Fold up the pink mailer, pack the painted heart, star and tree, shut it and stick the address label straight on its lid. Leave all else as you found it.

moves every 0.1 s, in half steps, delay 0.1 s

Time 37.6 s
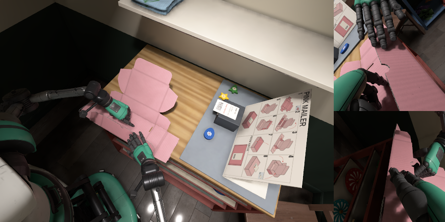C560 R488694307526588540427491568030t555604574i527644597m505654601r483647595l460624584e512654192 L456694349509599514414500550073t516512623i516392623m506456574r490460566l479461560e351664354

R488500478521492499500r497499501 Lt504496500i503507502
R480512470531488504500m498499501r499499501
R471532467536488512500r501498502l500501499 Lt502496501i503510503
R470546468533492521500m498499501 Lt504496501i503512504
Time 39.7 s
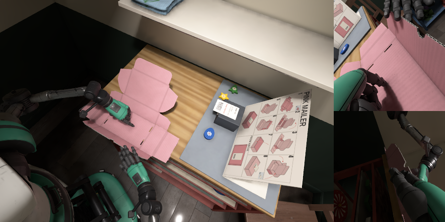C560 R477703297508573568427458554030t555604574i527644597m502654601r483650590l460624585e502659172 L456694349509599514414500551073t516513622i515394624m506456574r490460566l479461560e351664354

R541470462483506505500m497500500r502495504
R564450437473508509500m499501498r500495507
R573442429469508510500m499501498r498497506
R577446439468508513500m503502497r497499505
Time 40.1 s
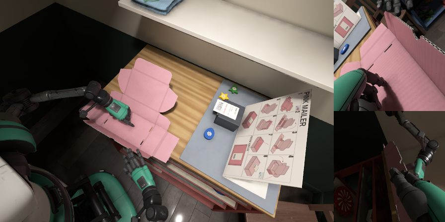C560 R487696287508581558431462562030t555604574i527644597m499653603r485646593l460624585e501646163 L456694349509599514414501551073t516513622i515394624m506456574r490460566l479461560e351664354

R586456463470510517500m504502498r498500502
R592472493472512523500m504503497r499498502e518492522
R593488523477512528500
R591502544481510529500m501502497r500499501
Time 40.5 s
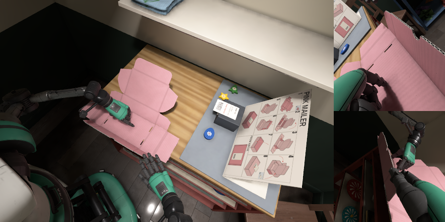C560 R505689280499592539441468574030t555604574i527644597m503654602r482645597l460624585e504643167 L456694349509599514414501551073t516513622i515394624m506456574r490460566l479461560e351663354

R586512556484510529500
R576518569488508522500
R558530582493504513500m500502498
R543544592496500504500m500502498e519528605
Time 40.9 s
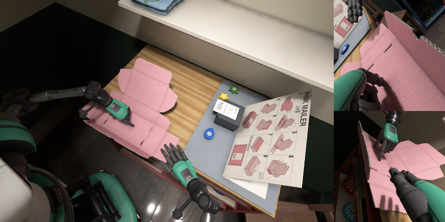C560 R521692292483594530452466581030t555604574i527644597m504653603r482645597l460624585e511652187 L456694349509599514414501551073t516513622i515394624m506456574r490460566l479461560e351663354

R534550597m500502497
R532552599500498497500
R532554599501498499500
R527546584501498499500m500502498
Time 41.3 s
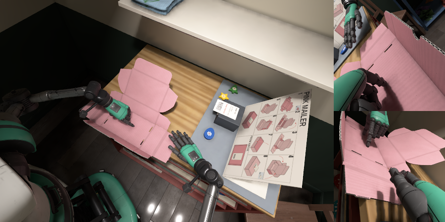C560 R528702312481594528451466581029t555604574i527644597m504653603r482645598l460624585e512657212 L456694349509599514414501551073t516513622i515394624m506456574r490460566l479461560e351664354

R514526547m500502498
L496524501501500504500
R501504501m500502498
hold
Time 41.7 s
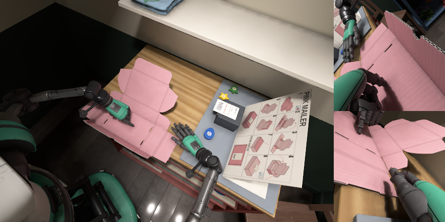C560 R531706320482594528451466580030t555604574i527644597m504654602r482645598l460624585e510658220 L456694349509599515414501551073t516513622i515394624m506456574r490460566l479461560e351663354

R501502504 Lt503494502
Rm500499500
Rm500499501
Rm500498502
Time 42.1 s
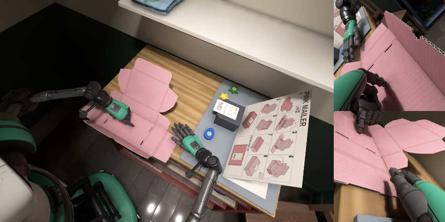C560 R531706320482594529451466580030t555604574i527644597m504654601r482645598l460624585e510658220 L456694349510598514414501551073t516514622i515395624m506456574r490460566l479461560e351663354

R501502501
Lt503494501
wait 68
R495512530500498500500
R487518556500494500500
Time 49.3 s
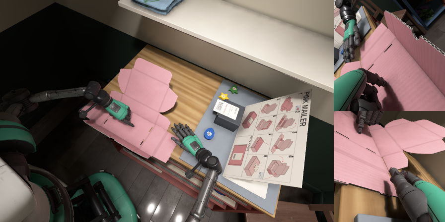C560 R531706320482594529451466580030t555604574i527644597m504653602r482645598l460624585e510658223 L456694349509598515414501551073t516513622i515394624m506456574r490460566l479461560e351663354

R480510555496494498500
R479492531493498496500
R477468496489502491500e521478467
R471450469485504490500e533468430
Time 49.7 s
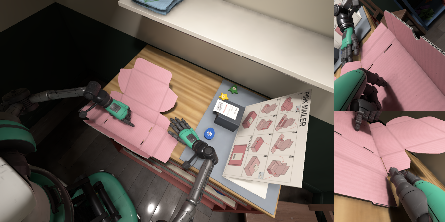C560 R527706329483595525448470580030t555604574i526643597m504653602r482645598l460624585e509656227 L456694349509599515414501551073t516513622i515394624m506456574r490460566l479461560e351663354

R462444456482506490500e532462423
R452450458482508490500e525460433
R444456470482506490500
R437462483482506492500i501500499
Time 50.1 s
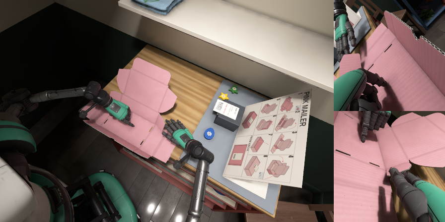C560 R518695319493599513450485585030t555604574i526643597m504653602r482645598l460624585e515647214 L456694349509599515414501551073t516513622i515394624m506456574r490460566l479461560e351663354

R431466494482508492500
R428472505482512492500i502501498
R423484520480524494500i503501498
R423496532479536492500i502501499
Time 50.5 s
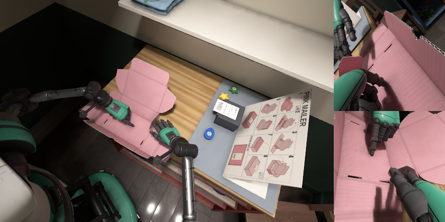C560 R504689318500600500457500590029t555604574i527643597m503653602r482645598l460624585e516640215 L456694349509598515414501551073t516513622i515394624m506456574r490460566l479461560e351663354

R427508539479544495500m502501499e494466561
R437514541480546497500i499500501
R462510527489532497500
R491504508497510500500
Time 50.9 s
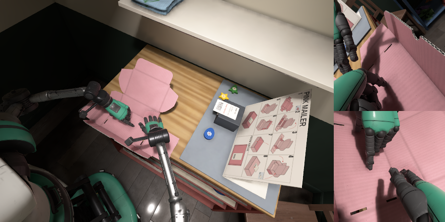C560 R489690324502599486487514598030t555604574i527644596m504654602r482645598l460624585e514635227 L456694349509598515414501550073t516513622i515394624m506456574r490460566l479461560e351663354

R527496485506480503500m501500500
R553492472514460506500
R567492469520456506500
R569498471517462506500
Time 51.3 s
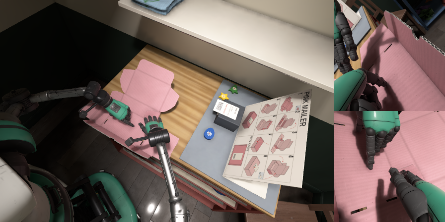C560 R496689321502600493471507595030t555604574i527643597m505654601r482645598l460624585e516638218 L456694349509598515414500550073t516513622i515394624m506456574r490460566l479461560e351663354

R567502475514470506500m499500500
R560506479514478506500
R539506488510488505500
hold
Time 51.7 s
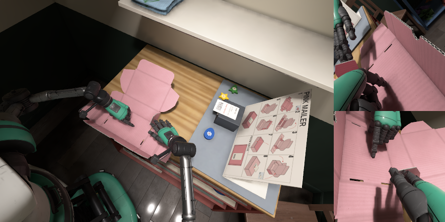C560 R509689316498600504452495588030t555604574i527643597m505654602r482645598l460624585e516643211 L456694349509598515414501551073t516513622i515394624m506456574r490460566l479461560e351663354

hold
hold
hold
hold
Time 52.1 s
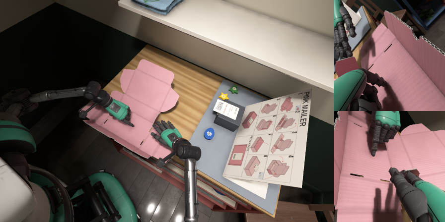C560 R509689316497600505452495587030t555604574i527643597m505654602r482645598l460624585e516643211 L456694349509598515414501551073t516513622i515394624m506456574r490460566l479461560e351663354

R501504504
hold
hold
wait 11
R503462500e504476499
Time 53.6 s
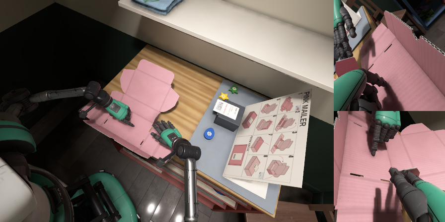C560 R509689316497600505452495587030t555604574i527643597m505654602r482645598l460624585e516643211 L456694349509598515414501551073t516513622i515394624m506456574r490460566l479461560e351663354

R500428492497502500500
R474432455492514500500
R446464416486528502500
R427488393483536502500
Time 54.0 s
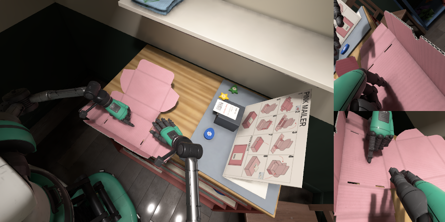C560 R505678309498600501458498591030t555604574i527643597m505654602r482645598l460624585e517636202 L456694349509599515414500551073t516513622i515394624m506456574r490460566l479461560e351663354

R417504386480538502500e486474401
R413510384479540504500e480476406
R413514387479540504500e476484419
R424528404481534504500e476496437
